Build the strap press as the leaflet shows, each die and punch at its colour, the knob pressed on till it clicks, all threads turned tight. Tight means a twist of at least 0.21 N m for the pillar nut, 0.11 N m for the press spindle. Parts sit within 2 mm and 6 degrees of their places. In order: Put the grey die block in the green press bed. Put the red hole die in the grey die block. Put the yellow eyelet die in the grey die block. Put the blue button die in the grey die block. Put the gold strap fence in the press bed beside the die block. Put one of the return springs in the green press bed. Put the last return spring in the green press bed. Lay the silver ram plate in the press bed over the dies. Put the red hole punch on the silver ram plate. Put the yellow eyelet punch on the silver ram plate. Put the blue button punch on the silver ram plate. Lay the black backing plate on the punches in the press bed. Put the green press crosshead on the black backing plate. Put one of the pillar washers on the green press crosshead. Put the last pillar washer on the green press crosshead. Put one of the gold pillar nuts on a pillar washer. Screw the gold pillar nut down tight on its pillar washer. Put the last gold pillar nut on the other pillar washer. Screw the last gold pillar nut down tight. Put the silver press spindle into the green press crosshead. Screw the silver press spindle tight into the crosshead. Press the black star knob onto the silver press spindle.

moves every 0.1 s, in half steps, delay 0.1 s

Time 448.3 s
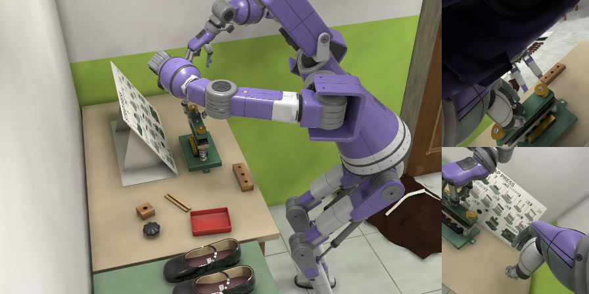C537 R473736697500600500405500467043t515518624i524576625m506576626r490541566e558702746 L472749633500600500400500494034t516477624i524428625m507429626r490460562e495704583

hold
L500500500500474500500e500494470
L500500500500430500500r500500501
L499500498500402500500e499500396
L501500497502392499500
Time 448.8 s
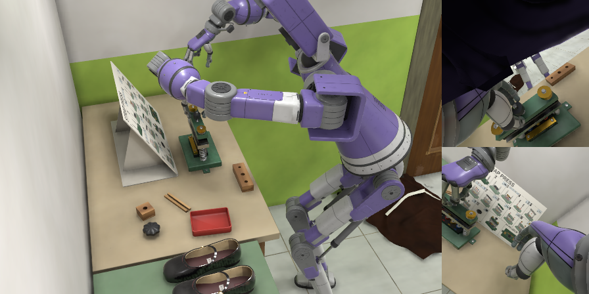C537 R473736697500600500406499467043t515518624i524576625m506576626r490541566e558702746 L472749634499600500404499472034t515478624i524428625m507429626r490460566e494704576

L501498497502392499500e515490385
L502498499502392499500
L500498500502392499500e529466407
L500498500503392501500
L502498499503402501500e533432448
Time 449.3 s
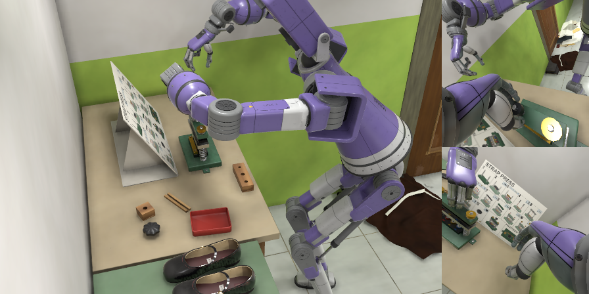C537 R473736697500600500406500467043t515518624i524576625m506576626r490541566e558702746 L472749633500600499479499402034t515478624i524428625m507429626r490460566e500697545

L503498501504412500500
L500500500503422501500e527416499
L500500500502428499500
L503498501500430500500e514444522
L503500501500428500500e498488517
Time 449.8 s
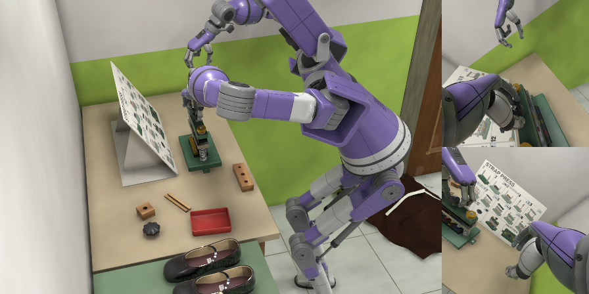C537 R473736697500600500405500467043t515518624i524576625m506576626r490541566e558702746 L472749633500600500552500415034t515478624i524428625m507429626r490460566e506678545

L500500500500416500500e486510524
L498500501500400500500t500499500i500502500m499503500
L499500503500394500500t500495500i500505500m499506500
L499498503500396500500e487480589
L500498500498430501500i500505500m500506500
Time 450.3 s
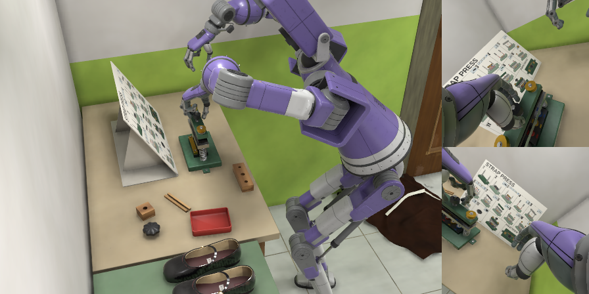C537 R473736697500600500405500467043t515518624i524576625m506576626r490541566e558702746 L472749633501600500598500482028t515475624i524431625m506433626r490460566e503677559

L500500500498470501500t500496500i500505500m500506500
Li500505500m500501499
L502502499500502500500t500501500i500505500
L500502500500534500500i499506500
L500502500499576498500t500495499i499502499m500505499e509512432
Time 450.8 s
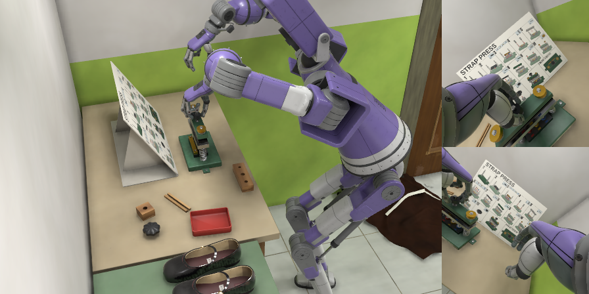C537 R473736697500600500406500467043t515518624i524576625m506576626r490541566e558702746 L472749633500600500600500501023t515473625i524437626m506435625r490460566e502676560

L501500497500600500500t500487497i499505498m500507498r500500498
L501500497500602500500t501481495i499507497m500509497r500500497e514524424
L499498498500594500500i498509497m500509497e514514447
L499498498503584501500r500500497
L497498499503576501500t499483495i498509497r500500497e499530473
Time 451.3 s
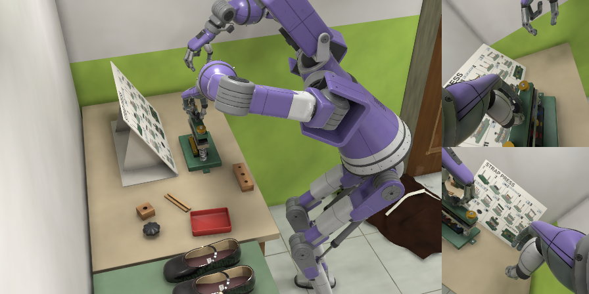C537 R474736697500600500406500467043t515518624i524576625m506576626r490541566e558702746 L472750633500600499572499431019t517471624i524438625m506436625r490460564e505680546

L497498499502574499500e491540487
L497498499502574499500r500500497
L496498500503576501500
L496498500500588500500r500499497e474570523
L496498500500600500500
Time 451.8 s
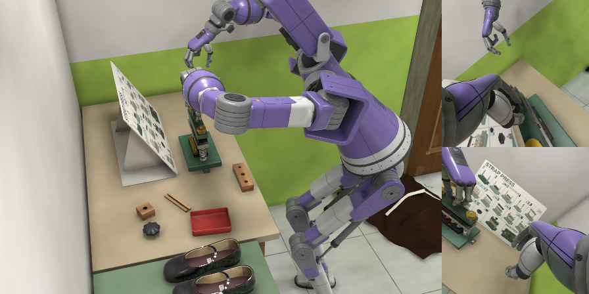C537 R474736697500600500406500467043t515518624i524576625m506576626r490541566e558702746 L472750633500600500512500401019t517472624i524438625m506437625r490460559e502693542

L496498500502606499500e470544571
L496498502502608499500t497483495r500499498
L496498502500608500500
L495500503500606500500e485508615
L497500504500606500500t497484495m500509496r500498499
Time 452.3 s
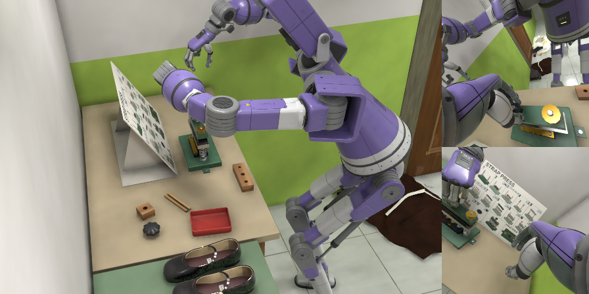C537 R474735697500600500406500467043t515518624i524576625m506576626r490541566e558702745 L472750633500600500420500440019t517471624i524438625m506437626r490458556e494704567

L497498504500602500500e502494613
L498498505500566500500
hold
L500498504500504500500
hold
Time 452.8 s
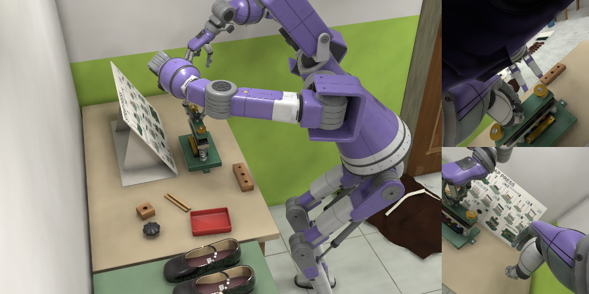C537 R473736697500600500406500467043t515518624i524576625m506576626r490541566e558702745 L472750633500600500400500493019t517471624i524438625m507436625r490456555e495704582

Lt497488497i499507498m499508497
Lt499496499i500502499m500503499
L498498505t500501500i500499500m500499500
Lt500501500i500499500m500498500
Lt499502500i499498500m500498500
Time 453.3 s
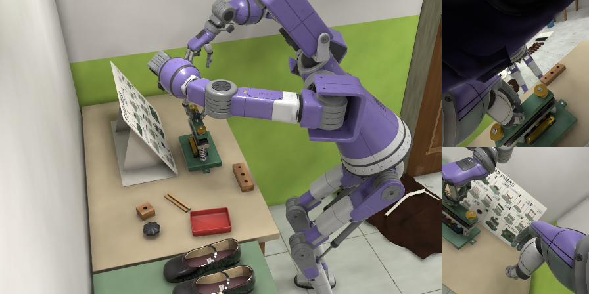C537 R474736697500600500405500467043t515518624i524576625m506576626r490541566e558702746 L472750633500600500400500494022t518472624i525436626m507435626r490456555e495704583

Lt499502500i499498500m500498500
Lt499506500i499494500m500495500r500501502
L500500500t499505500i500493500m500495500r500502506
Lt499503500r500503506
Lt499501500i500499500r500502507
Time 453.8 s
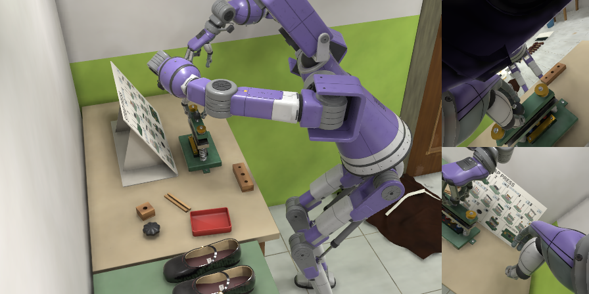C537 R473736697500600500405500467043t515518624i524576625m506576626r490541566e558702746 L472749633500600500400500494034t517478624i524429626m507429626r490458559e495704583

Lt499500500r500501505
Lr500500504
L500500500500494500500r500500502
L500500500500456500500
L500500500500414500500e496500409
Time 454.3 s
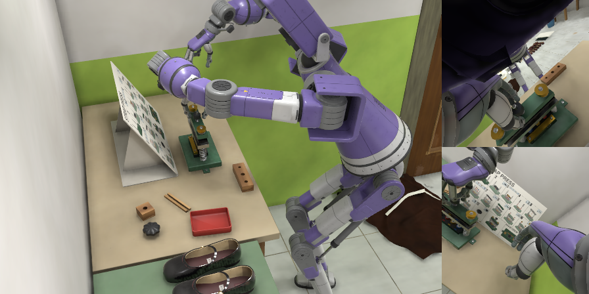C537 R473736697500600500405500467043t515518624i524576625m506576626r490541566e558702746 L472749633500600500401500489035t516478624i524429626m507429626r490460566e494704579

L499500498500394500500
L501498497500388500500e512488380
L502498499502388499500
L500498500502388499500
L500500500503390501500e530460413
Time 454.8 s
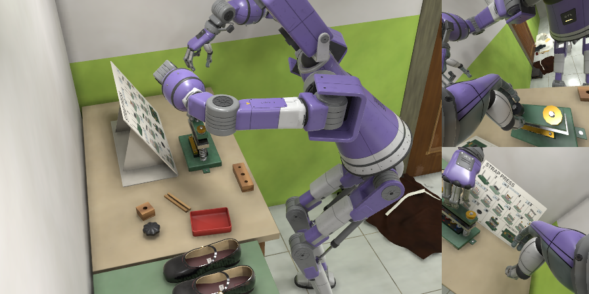C537 R473736697500600500406500467043t515518624i524576625m506576626r490541566e558702746 L472750633500600499453499412034t516478624i524429626m507429626r490460566e498701551

L500498500503394501500e537426437
L503498501504408500500
L503500501503420501500e528416494
L500500500502430499500
L500500500502432499500e518438520
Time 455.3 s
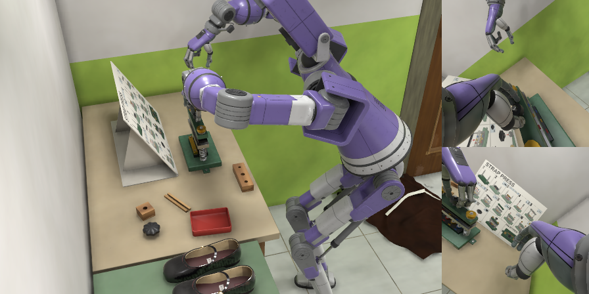C537 R474736697500600500406500467043t515518624i524576625m506576626r490541566e558702746 L472750633500600499531500405034t516478624i524429626m507429626r490460566e504685543

L502500499500432500500e504476516
L503500501500430500500e491510512
L498500501500420500500e480524522
L498500501500402500500
L499498503500392500500
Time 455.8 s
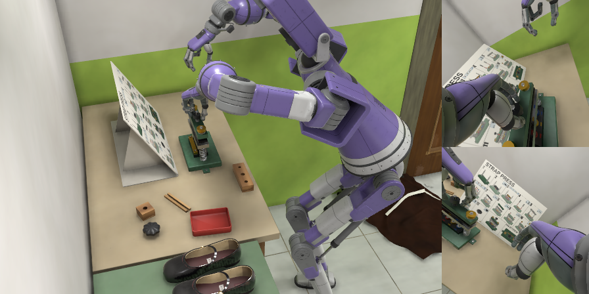C537 R473736697500600500406500467043t515518624i524576625m506576626r490541566e558702745 L472750633501600500587499451034t516478624i524429626m507429626r490460566e503680551

L499498503498390501500t499499500i500502500m500502500e485480599
L500500500498390501500t499495500i500507500m500506500
L500502500498390501500e492494604
L501502502497420499500t500495500i500507500m500506500
L503500501497462499500t500495500i500507500m500506500
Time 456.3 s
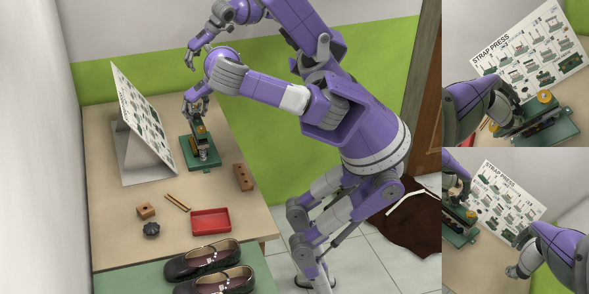C537 R473736697500600500405500467043t515518624i524576625m506576626r490541566e558702745 L472749633499600501589500546025t515474625i524435626m507434626r490460566e501677575

Lt501500500i500507500m500504500
Lt501495499i499504499m499504498
L503502501499522498500t501484495i498508497m499508496r500500498
L503502501499556498500t502473491i498512495m499512494r500500497
L502500499502580499500t502473490i498514494m499513494e505498429
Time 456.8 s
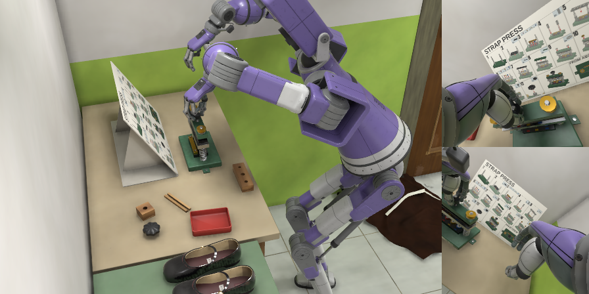C537 R473736697500600500406500467043t515518624i524576625m506576626r490541566e558702746 L472749633500600499590500544020t515472624i524438626m506436626r490460565e501678571

L502500499502586499500t502473490i498515494m500514494r500500497
L502500499500588500500r500500497e510508417
L500498500500588500500i497514495
L500498500500586500500m499514494r500499497e513518423
L499500498502588499500
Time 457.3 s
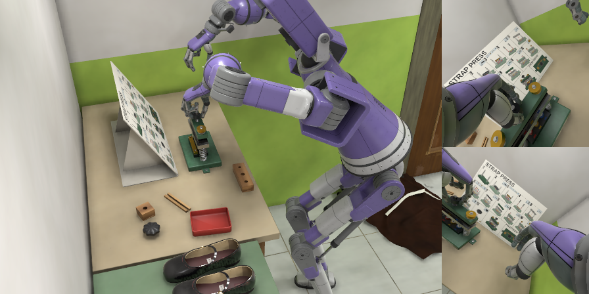C537 R473736697500600500406500467043t515518624i524576625m506576626r490541566e558702746 L472750633500600499594500467018t516471624i524439625m507436625r490460560e503680551

L499498498503564501500
L497498499503530501500t501473490r500499498
hold
hold
L497498499500506500500r500499498e504492498
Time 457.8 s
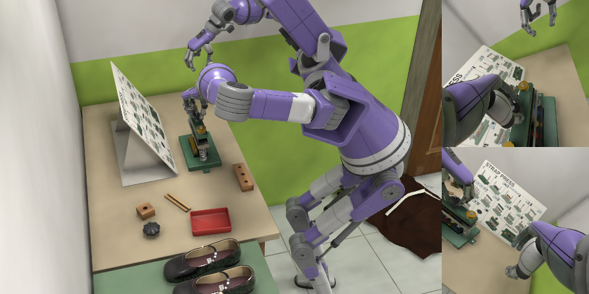C537 R474736697500600500405500467043t515518624i524576625m506576626r490541566e558702746 L472750633500600500576500435018t516471624i524439626m507437625r490458557e504683545

L497498499500534500500
L497498499500560500500
L497498499502548499500
L496498500503520501500
hold
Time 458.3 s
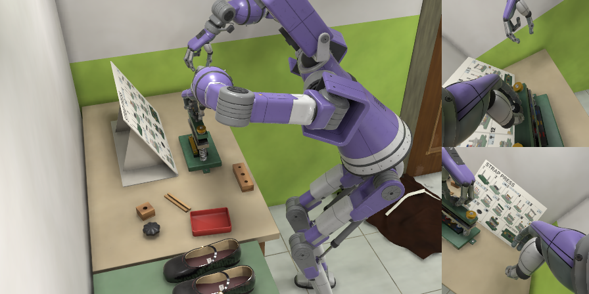C537 R473736697500600500406500467043t515518624i524576625m506576626r490541566e558702746 L472750633500600500553500415018t516471624i524439626m506437625r490457555e504686542

Lt499473490m499513495
L496498500500502500500
L497498499500528500500
L496498502498556501500e489550492
L496498500500552500500
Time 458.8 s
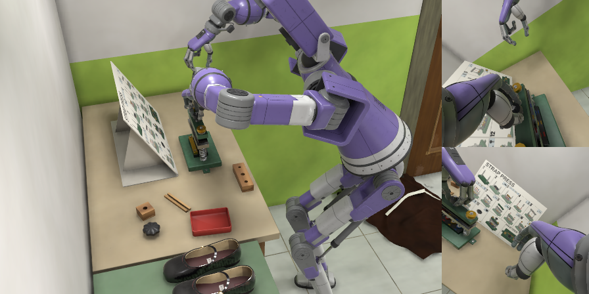C537 R474736697500600500405499467043t515518624i524576625m506576626r490541566e558702746 L472750633500600500545500411018t515471624i524439626m506437626r490457555e504688541

L496498500502526499500
hold
hold
L496498500500534500500
L496498500500564500500
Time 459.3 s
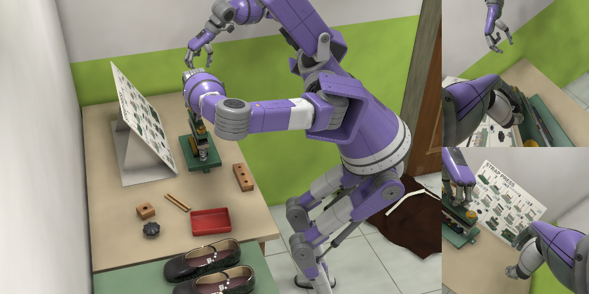C537 R474736697500600500406500467043t515518624i524576625m506576626r490541566e558702746 L472750633500600500523500403018t515471624i524439626m506437626r490457555e503694540

L496498502502550499500
L496498502
Lt496473490
hold
L496498502500506500500
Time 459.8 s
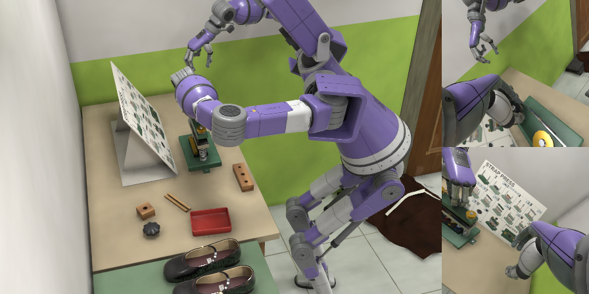C537 R474736697500600500406500467043t515518624i524576625m506576626r490541566e558702746 L472750633500600500492500400018t518472624i524439626m506438626r490457555e500701543

L496498502500534500500
L496498502500560500500
L496498502500550500500t494473490m500511495
hold
L498498501
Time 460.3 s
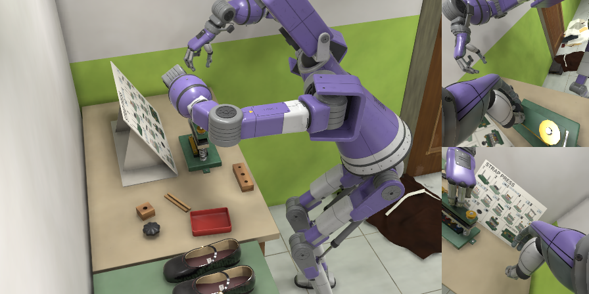C537 R473736697500600500405500467043t515518624i524576625m506576626r490541566e558702746 L472750633500600500462500407018t519471624i524438626m506439625r490457555e498705550

Lt491473489
L498498501500504500500
L498498501500518500500
L496498502500532500500e494502526
L496498502500524500500
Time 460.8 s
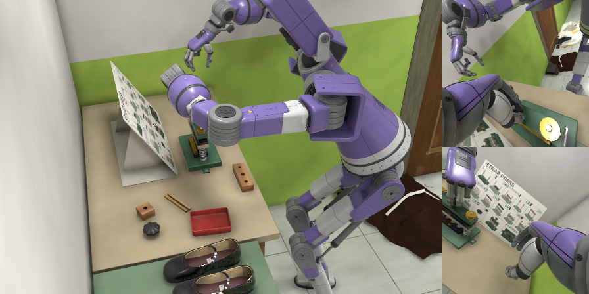C537 R474736697500600500406500467043t515518624i524576625m506576626r490541566e558702746 L472750633500600500455500411018t518471624i524438626m506438625r490457555e497706552

L497498504500510500500t489474489
hold
hold
Lt495487496i499508498m501506498
Lt501500500i500501500m500501500
Lt500501500i500499500m500499500
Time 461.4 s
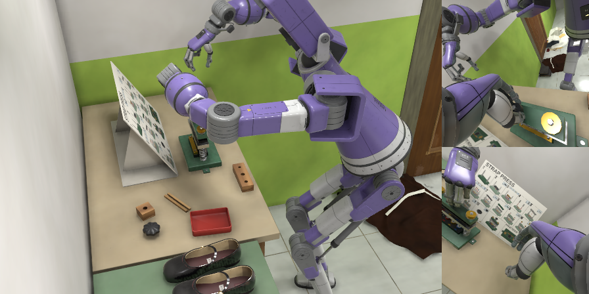C537 R474736697500600500406500467043t515518624i524576625m506576626r490541566e558702746 L472750633500600500449500414019t521471624i524437626m506438626r490457555e497706554

L498498501t498501500i500499500m500498500
Lt498501500i499498500m500497500
Lt498502500i499498500m500497500
Lt497508500i500490499m500491500r500502504
Lt496509500i500490499r500501505
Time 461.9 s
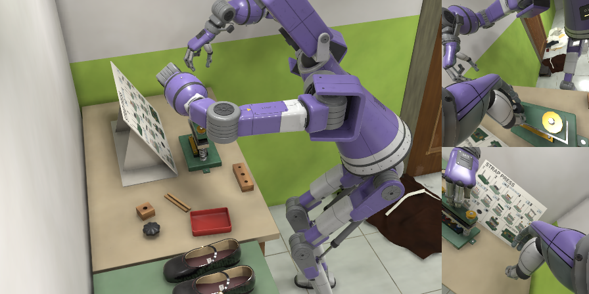C537 R473736697500600500405500467043t515518624i524576625m506576626r490541566e558702746 L472749633500600500448500414028t519476624i523433626m505433626r490457556e496706554

Lt496505500i500493499r500501505
Lt497501500i500499500m501498500r500501506
Lr500501505
Lt499499500r500501504
Lr500500502
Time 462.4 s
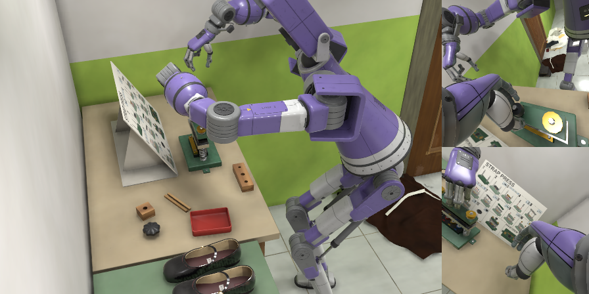C537 R473736697500600500406500467043t515518624i524576625m506576626r490541566e558702746 L472749633500600500448500415039t515480624i524427626m506427626r490460565e497706554

hold
Lr500500501
hold
L500484496500498500500t500505500i500495500m500494500
L497456490500494500500t500510500i500489500m500489500
L493440474500486500500t500514500i500485500m500485500
L487446455500474500500t500511500e519468451
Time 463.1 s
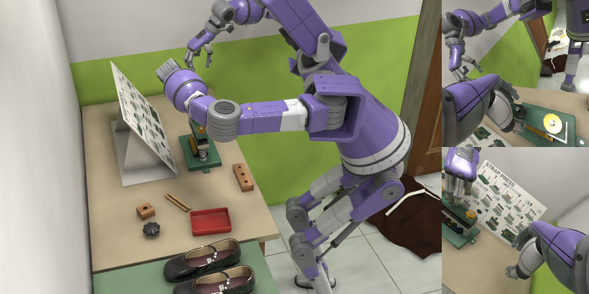C537 R473736697500600500406500467043t515518624i524576625m506576626r490541566e558702746 L471742631500600500453500412057t515489625i524417626m507417626r490460566e497702551

L482460441500468500500e526470438
L482474437500464500500
L482486437500464500500
L483494439500464500500
L482498437500464500500
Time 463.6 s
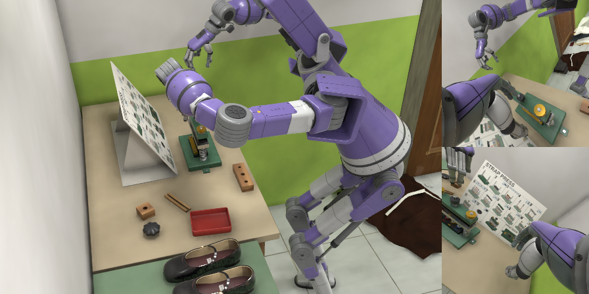C537 R473736697500600500406499467043t515518624i524576625m506576626r490541566e558703746 L466735615500600500483500401069t515495625i524411626m507411626r490460566e505698535

L482502437500464500500
L482506437500464500500e538496448
L482508437500464500500
L483510439500464500500
L483514439500464500500
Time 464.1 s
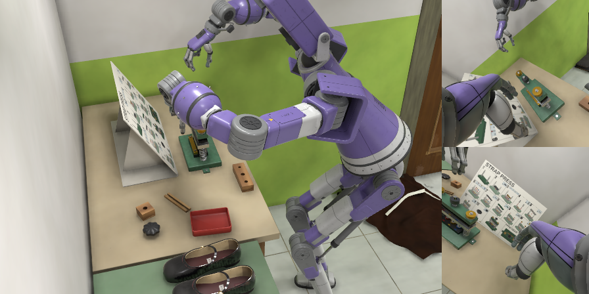C537 R473736697500600500406500467043t515518624i524576625m506576626r490541566e558702746 L461737598500600500517500401069t515495625i524411626m507411626r490460566e514698522

L483514439500464500500
L482516437500464500500
L482516437500464500500e537502467
L482518437500464500500e533496473
L483520439500464500500
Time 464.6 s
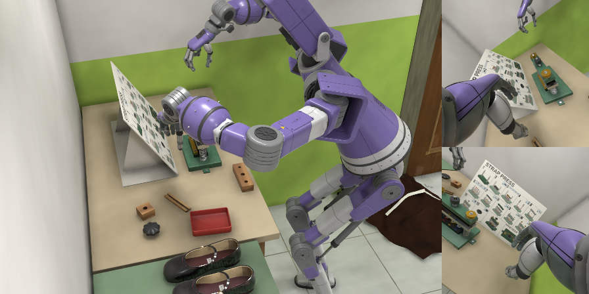C537 R473736697500600500406499467043t515518624i524576625m506576626r490541566e558702746 L457741581500600501548501412069t515495625i524411626m507411626r490460566e523699513

L482522437500464500500
L482520437498464501500
L482524437497464499500
L483526439500464500500
L483526439500464500500
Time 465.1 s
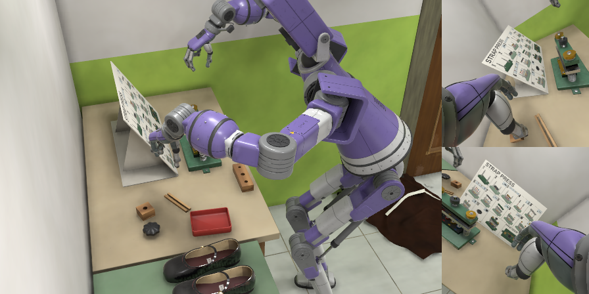C537 R473736697500600500406500467043t515518624i524576625m506576626r490541566e558702746 L452747565500600500575500433069t515495625i524411626m507411626r490460566e530701507

L482528437500464500500
L481528440500464500500
L483532439498464501500e515506490
L483534439498464501500e513502491
L483536439500464500500
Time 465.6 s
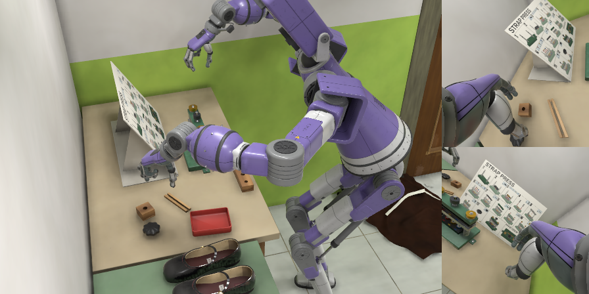C537 R473736697500600500406500467043t515518624i524576625m506576626r490541566e558702746 L447756548500600500593500462069t515495625i524411626m507411626r490460566e535704504

L483540439500464500500
L483546439498466501500
L482552441498466501500
L487554450500472500500
L491546471500482500500
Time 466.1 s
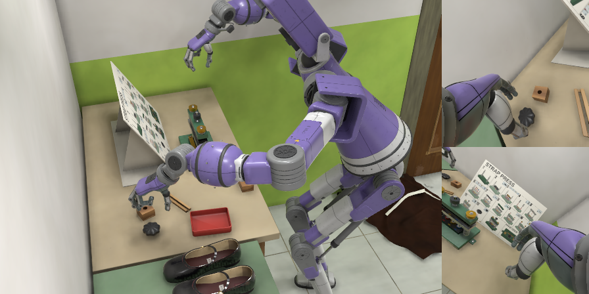C537 R473736697500600500405500467043t515518624i524576625m506576626r490541566e558702746 L442768533500600500600500492069t515495625i524411626m507411626r490460566e535707504

L496532484498490501500
hold
hold
hold
hold
hold
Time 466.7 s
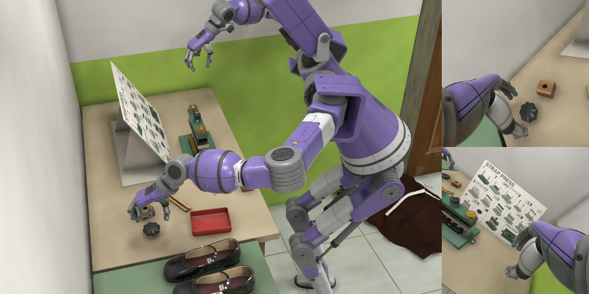C537 R473736697500600500406500467043t515518624i524576625m506576626r490541566e558702746 L442772531500600500600500496069t515495625i524411626m507411626r490460566e535709504

L491526509500502500500
L486550517e474512514
L490556515502502499500e475512513
L496540505t500498500i500502500m500503500e486512508
L498530501t500495500i500504500m500505500e496508505
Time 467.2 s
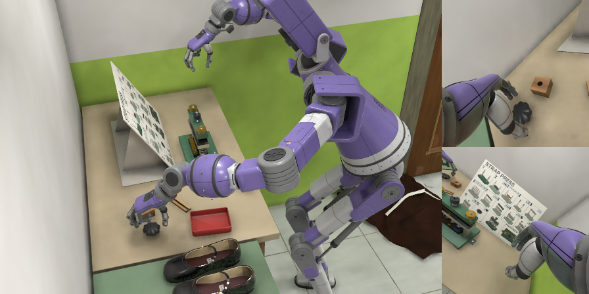C537 R473736697500600500405500467043t515518624i524576625m506576626r490541566e558703746 L440781533501600500600499495069t515495625i524411626m507411626r490460566e531710506

L500524500
L500514500t500496500i500504500m500505500
Lt500496500i500504500m500506500
L500500500t500496500i500504500
Lt500496500i500505500m500506500
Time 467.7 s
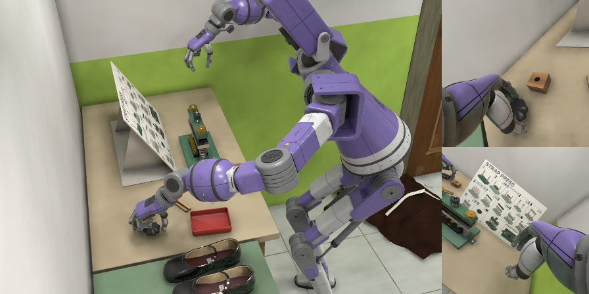C537 R473736697500600500406500467043t515518624i524576625m506576626r490541566e558702746 L440785533500600500600500495054t515488625i524418626m506420626r490460566e530712507

Lt500496500i500505500m500506500
Lt500501500i500505500m500501500
Li500505500m500500499
Li500506500
Lt500494500i500502500m500504499
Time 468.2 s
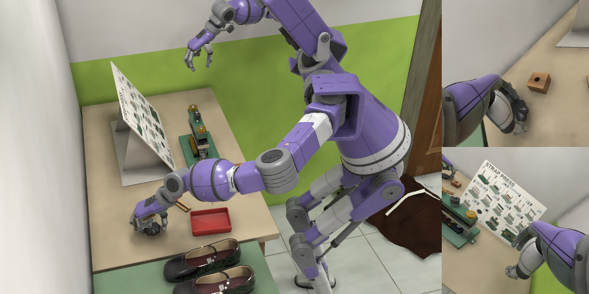C537 R473736697500600500405500467043t515518624i524576625m506576626r490541566e558702746 L440785533500600500600500495051t515489625i524424626m506422626r490460566e530712507

Lt501485499i499504499m500508499r500500498
L500498500t502478497i499507498m500511498r500500497
L500486500t502478496i499509498
L501470502t501478496i499511498m499512497r500500497
L504444512r500500497
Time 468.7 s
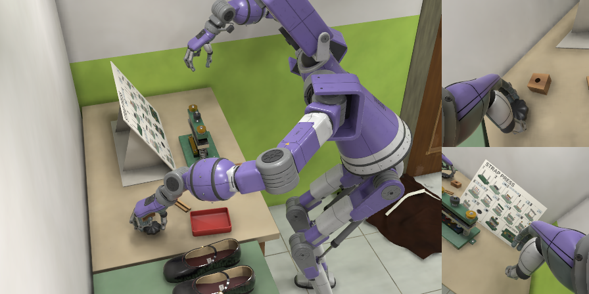C537 R473736697500600500405500467043t515518624i524576625m506576626r490541566e558702746 L440784533500600500600500495047t516486624i524424625m506424625r490460563e530712507

L508424527500498500500
L515416549500496500500m500512497r500500497
L520422567500494500500
L524428578500492500500e491468505
L526436586499492498500r500499498
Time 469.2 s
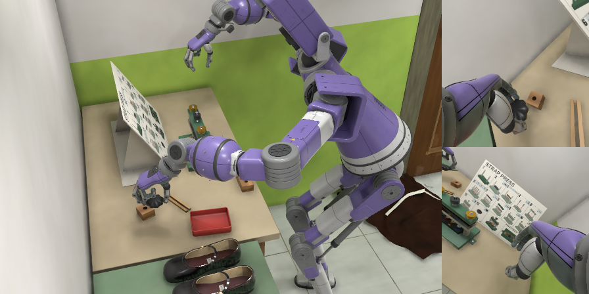C537 R473736697500600500406500467043t515518624i524576625m506576626r490541566e558702746 L444762547499600500600501499047t516486624i524425625m506424625r490460559e532705506

L529444591499494498500
L529448596500494500500
L530456598500492500500r500499498
L530460598502492499500e456468540
L530464598501492497500e452466546
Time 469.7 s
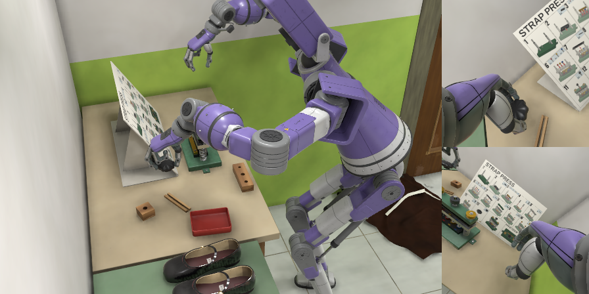C537 R473736697500600500405500467043t515518624i524576625m506576626r490541566e558702745 L452749572499600500600501507047t516486624i524425625m506424625r490458556e523698513

L531466599499492498500e451466552
L531470599500492500500e449468562
L530470602500492500500e448468569
L531474604500492500500e449470578
L531476604500492500500e452470585
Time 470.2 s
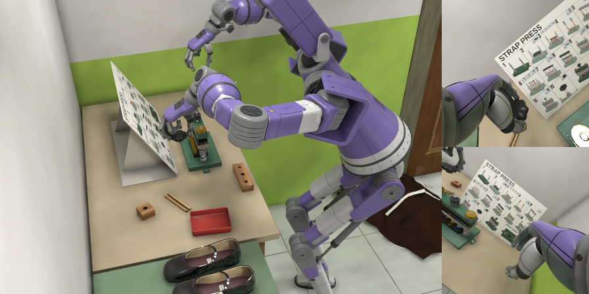C537 R473735697500600500405500467043t515518624i524576625m506576626r490541566e558702745 L461741599499600500599501514047t516486624i524425625m506424625r490458556e510689530

L533480603501492497500e458470591
L533482603502492499500t499479496r500499500
L533490603500492500500
L530496598500492500500
L525506580500494500500
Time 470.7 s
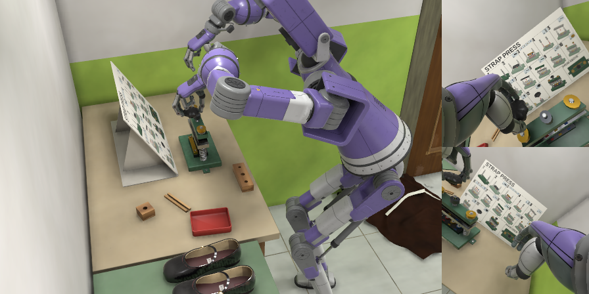C537 R473736697500600500405500467043t515518624i524576625m506576626r490541566e558702745 L469737626499600500597501522047t514486624i524425625m506424625r490457556e500683556

L518514554500496500500e489500556
L507512526e496500530
L502504508e499498512
Lt502478497
hold
